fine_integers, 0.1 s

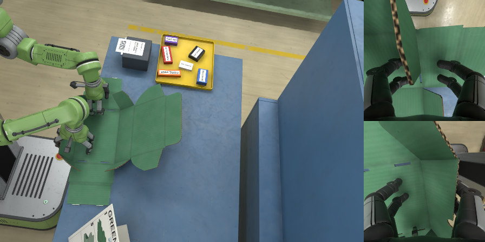R 344 -64 842, -11 0 -99, -99 0 11, 82, tips 18 -53 147, 18 45 147, -18 45 147, -18 -44 147. L 396 128 836, 12 -1 -99, -1 100 -1, 53, tips 18 30 131, 18 -39 143, -18 -30 130, -18 36 136. Base. Camera 641 -627 2064, 6 52 -85, 99 11 13
34405,-6416,84229,21628,-21708,-1223,8187,1845,-5308,14671,1842,4480,14669,-1842,4521,14656,-1842,-4414,14651,39586,12847,83645,-124,30259,-126,5297,1831,3022,13118,1842,-3875,14314,-1842,-2996,13044,-1842,3583,13601,0,0,0

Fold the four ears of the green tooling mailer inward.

33976,-6665,82676,21405,-21362,-1711,7701,1844,-4758,14672,1842,4407,14598,-1842,4388,14605,-1842,-4922,14743,39479,13299,83182,-770,30213,51,5924,1830,3106,13111,1842,-4380,14509,-1842,-3126,13033,-1842,3214,13082,10,8,0
